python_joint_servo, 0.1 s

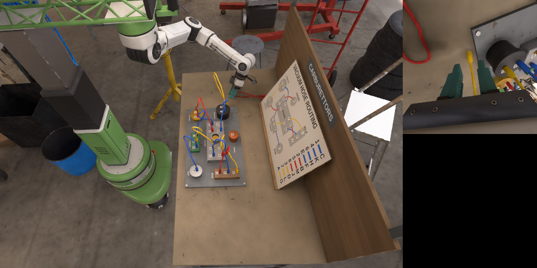R joints -68 72 114 94 87 80 -22, 708 172 78, -36 -24 -90, -4 -96 27, 30. Torso joints 561. Base. Camera 593 -786 1125, -5 55 -84, 100 0 -7
arm.servo_j([-1.184, 1.264, 1.984, 1.641, 1.511, 1.402, -0.380])
arm.gripper.move(0.030)
torso.move(0.561)
base.move(0.000, 0.000, 0.000)

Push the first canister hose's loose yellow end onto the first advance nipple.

arm.servo_j([-1.191, 1.246, 2.000, 1.639, 1.527, 1.383, -0.374])
arm.gripper.move(0.024)
